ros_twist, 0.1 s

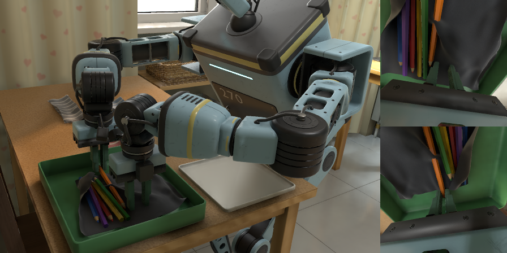R 568 -39 34, 0 -7 -100, 99 -12 0, 9. L 557 125 17, 0 0 -100, -99 12 0, 24. Base. Camera 919 730 506, -58 -71 -40, -78 62 5

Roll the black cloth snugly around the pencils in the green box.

right_twist: {linear: {x: 0.001, y: -0.004, z: 0.002}, angular: {x: -0.06, y: 0.01, z: 0.00}}
right_gripper: {position: 0.008}
left_twist: {linear: {x: 0.000, y: 0.000, z: 0.000}, angular: {x: 0.00, y: 0.00, z: 0.00}}
left_gripper: {position: 0.024}
cmd_vel: {linear: {x: 0.000, y: 0.000}, angular: {z: 0.00}}
